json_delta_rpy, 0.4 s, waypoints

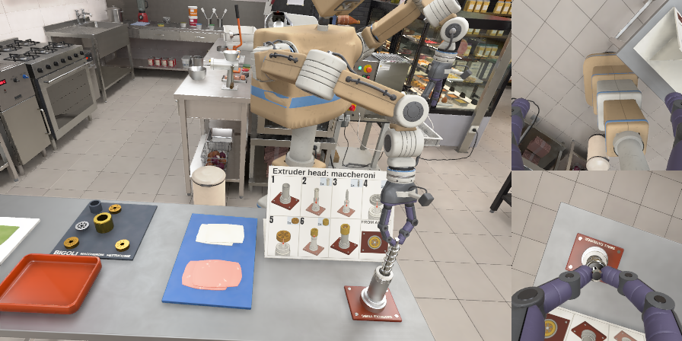R 554 -347 251, 30 -16 -94, -48 -88 0, 5, tips 0 -12 145, 0 10 147. L 393 115 436, 0 0 -100, 0 -100 0, 126, tips 0 75 146, 0 -74 147. Base. Camera 683 -990 766, -59 61 -53, 70 71 6

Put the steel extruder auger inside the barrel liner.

{"right": {"position": {"x": 0.6, "y": -0.4, "z": -7.1}, "rotation": {"roll": 0.0, "pitch": -0.1, "yaw": 0.0}, "grip": 0.00, "thumb": {"thumb_x": 0.0, "thumb_y": 16.3, "thumb_z": -7.7}, "index": {"index_x": 0.0, "index_y": -25.1, "index_z": -13.2}}, "left": {"position": {"x": -0.2, "y": 0.0, "z": 0.1}}}
